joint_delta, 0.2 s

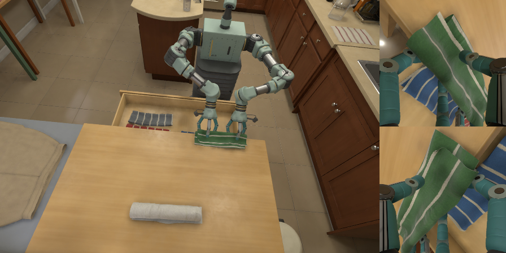R joints 106 15 -119 88 -134 67 69, 675 -58 878, 63 0 -78, -78 0 -63, 63, tips 0 -40 147, 34 19 147, -34 19 147. L joints 92 26 -96 92 -151 84 50, 675 111 879, 63 0 -78, 78 0 63, 56, tips 0 36 146, 31 -18 146, -30 -17 146. Torso joints 257. Base. Camera 1330 -179 1848, -58 1 -82, -8 99 7

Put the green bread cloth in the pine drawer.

R504498502494520503482493t500505500i496498500m504498500 L505498500495513505490468t500484496i481511493m519511493 B500500500
